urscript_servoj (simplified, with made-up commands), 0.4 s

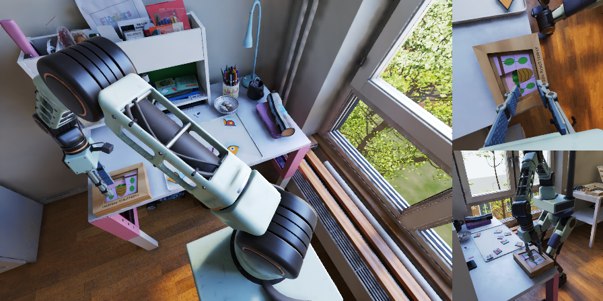R joints -37 55 6 77 5 59 127, 424 388 78, -23 1 -97, -97 -1 23, 46. Torso joints 284. Base. Head -22 55. Camera -13 109 728, 53 -21 -82, -37 -93 0
servoj([-0.6381, 0.9602, 0.0991, 1.3357, 0.0885, 1.0255, 2.2129])
rq_move(171)
set_torso([0.284])
set_base([0.000, 0.000, 0.0000])
set_head([-0.3833, 0.9602])

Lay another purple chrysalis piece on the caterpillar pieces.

servoj([-0.5291, 0.9560, 0.1234, 1.3284, -0.0804, 1.0284, 1.7746])
